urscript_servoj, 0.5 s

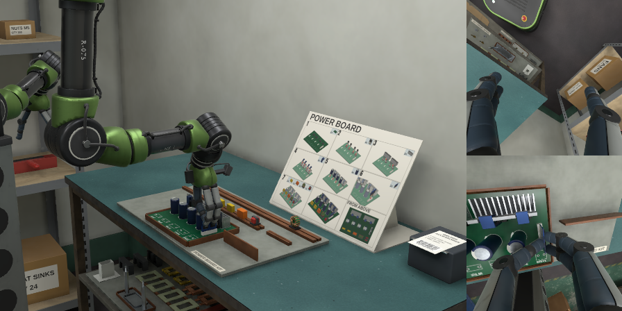R joints 12 -14 104 30 -88 91, 376 -254 63, -3 -18 -98, -25 -95 18, 0, tips 0 -8 145, 12 8 146, -12 8 146. L joints 25 -12 120 -41 -100 -105, 324 412 175, 0 0 -100, -35 94 0, 126, tips 0 75 145, 12 -74 147, -12 -74 147. Torso joints 786. Base. Camera -685 -1256 654, 73 63 -28, 65 -76 0
servoj([0.2108, -0.2392, 1.8069, 0.5175, -1.5329, 1.5949]) # right
rq_move(255) # right
set_thumb([0.000, -0.008, 0.145]) # right
set_index([0.012, 0.008, 0.146]) # right
set_middle([-0.012, 0.008, 0.146]) # right
servoj([0.4351, -0.2178, 2.0882, -0.7086, -1.7449, -1.8258]) # left
rq_move(0) # left
set_thumb([0.000, 0.075, 0.145]) # left
set_index([0.012, -0.074, 0.147]) # left
set_middle([-0.012, -0.074, 0.147]) # left
set_torso([0.786])
set_base([0.000, 0.000, 0.0000])

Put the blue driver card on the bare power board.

servoj([0.2147, -0.2407, 1.8159, 0.5165, -1.5421, 1.5957]) # right
rq_move(233) # right
set_thumb([0.000, -0.015, 0.145]) # right
set_index([0.012, 0.013, 0.146]) # right
set_middle([-0.012, 0.014, 0.146]) # right
set_base([0.000, 0.000, 0.0005])
